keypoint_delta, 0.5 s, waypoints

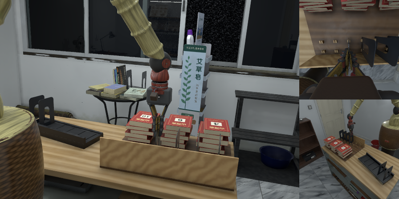R 55 421 1022, 3 100 0, 97 -3 -23, 1. Base. Camera 588, 1 27 96, 100 -5 0

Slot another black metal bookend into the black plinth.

R462471525503499500494499501 B500500500
